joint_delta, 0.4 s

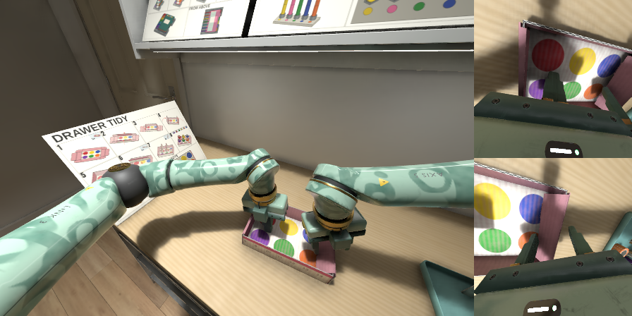R joints 123 29 -114 116 -121 103 39, 473 -165 840, 6 -28 -96, 20 -94 29, 60. L joints 94 16 -83 93 -127 100 31, 510 -15 814, -3 -21 -98, -24 -95 21, 0. Torso joints 187. Base. Camera 223 18 1238, 82 17 -55, 21 -98 0

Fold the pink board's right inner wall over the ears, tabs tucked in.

R542459461534461501418511 L496499497497498496498501 B500500500
